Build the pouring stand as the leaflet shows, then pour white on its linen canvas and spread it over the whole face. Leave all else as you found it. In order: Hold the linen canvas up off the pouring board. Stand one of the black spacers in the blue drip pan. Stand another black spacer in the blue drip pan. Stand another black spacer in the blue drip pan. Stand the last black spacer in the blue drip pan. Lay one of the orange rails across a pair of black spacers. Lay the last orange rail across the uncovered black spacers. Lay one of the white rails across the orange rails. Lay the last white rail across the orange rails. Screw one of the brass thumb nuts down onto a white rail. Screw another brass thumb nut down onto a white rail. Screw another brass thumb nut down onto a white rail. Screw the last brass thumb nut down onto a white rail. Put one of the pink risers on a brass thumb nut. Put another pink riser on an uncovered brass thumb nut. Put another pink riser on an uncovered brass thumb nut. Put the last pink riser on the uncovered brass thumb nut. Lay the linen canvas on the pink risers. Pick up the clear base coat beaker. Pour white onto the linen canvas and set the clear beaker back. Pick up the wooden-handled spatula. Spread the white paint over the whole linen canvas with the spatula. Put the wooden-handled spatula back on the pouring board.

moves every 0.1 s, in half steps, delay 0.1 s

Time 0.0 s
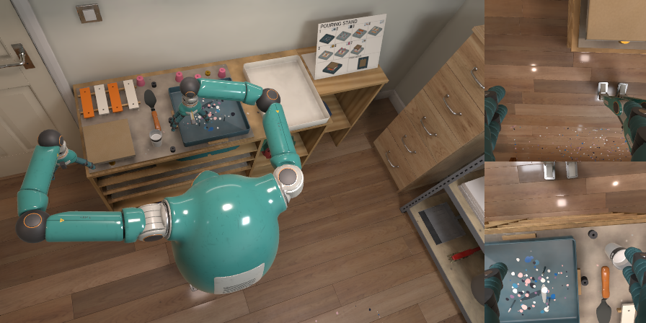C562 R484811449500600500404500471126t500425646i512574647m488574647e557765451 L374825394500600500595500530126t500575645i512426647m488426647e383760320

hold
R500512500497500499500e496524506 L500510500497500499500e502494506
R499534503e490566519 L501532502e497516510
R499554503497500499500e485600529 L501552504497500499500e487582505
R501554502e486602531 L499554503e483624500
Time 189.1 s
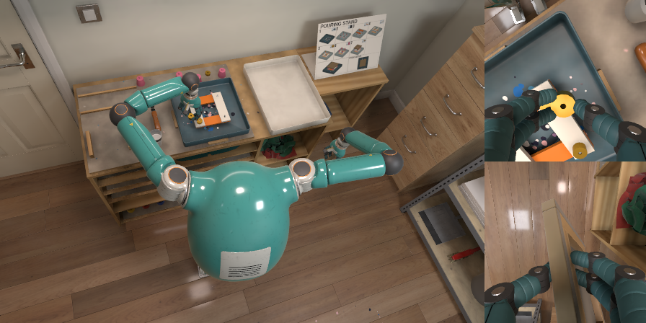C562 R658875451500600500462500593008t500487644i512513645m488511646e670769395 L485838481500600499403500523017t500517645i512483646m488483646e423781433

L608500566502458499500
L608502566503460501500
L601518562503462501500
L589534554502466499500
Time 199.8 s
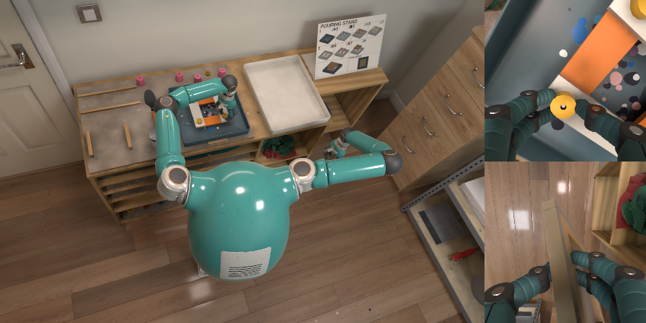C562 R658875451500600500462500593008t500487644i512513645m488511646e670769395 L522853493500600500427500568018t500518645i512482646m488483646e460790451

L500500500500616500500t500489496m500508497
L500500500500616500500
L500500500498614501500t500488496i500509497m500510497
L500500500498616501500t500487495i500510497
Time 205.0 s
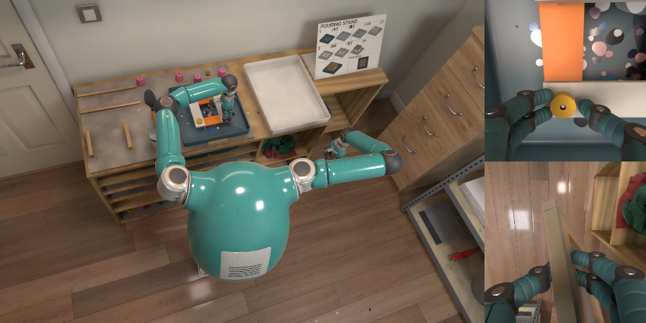C562 R658875451500600500462500593008t500487644i512513646m488511645e670770395 L522853493500600500464500593028t500523645i512478646m488478646e460790451

L499500498501384502500
L499500498500384500500
L499500498500384500500e497492499
L499500498500394500500
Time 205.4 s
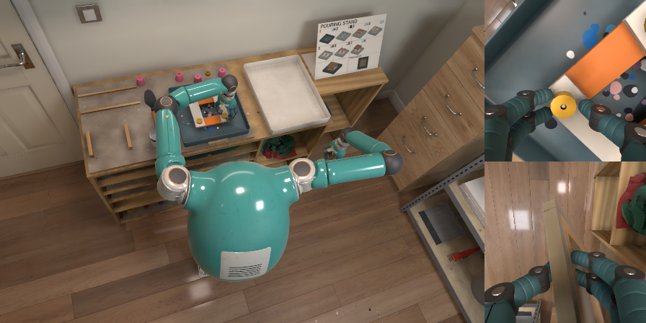C562 R658875451500600500462500593008t500487644i512513646m488511645e670770395 L522853493500600500406500535028t500524645i512478646m488478646e460790451

L500502500500434500500
L500504500500474500500
L500504500
Lm500499501
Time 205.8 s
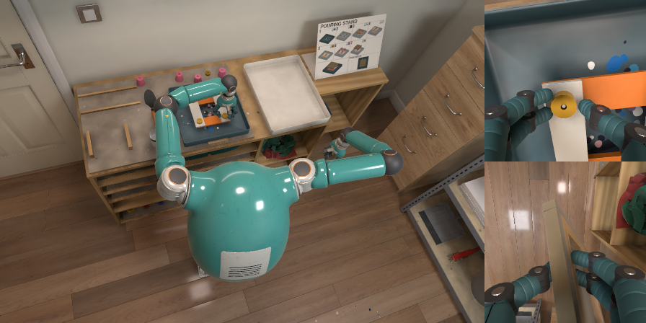C562 R658875451500600500462500593008t500487644i512513646m488511645e670769395 L522853493500600500401500484028t500523645i512478646m488479646e460789451

Li500499501
hold
Lt500497501i500503501m500503501
L498502501500504500500t500496500i500504500m500504500
L498502501501506502500t500495500i500505500m500505500
L497502499501506502500t500495500i500505500m500505500
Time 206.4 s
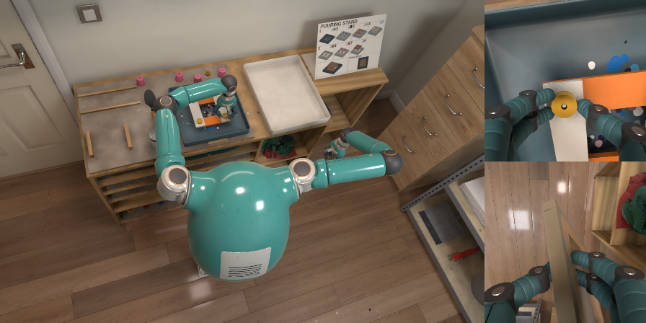C562 R658875451500600500462500593008t500487644i512513646m488511645e670769395 L522853493501600500401501485023t500521646i512480647m488481647e460789451

L499500498500508500500t500499500i500501500m500502500
L498502501498516501500t500495498i500505498m500504498
L500502500498530501500t500489495i500509496m500509496
L500502500500564500500t500484493i500513495m500512495
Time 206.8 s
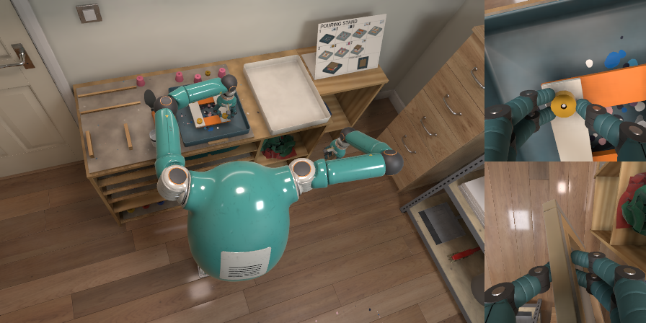C562 R658875451500600500462500593008t500487644i512513646m488511645e670769395 L522853493500600500400500494020t500519645i512481647m488483646e460789451

Ri500483493m500486494 L500500500500596500500
L500500500500612500500i500512496
L501500502500616500500
L501500502500616500500
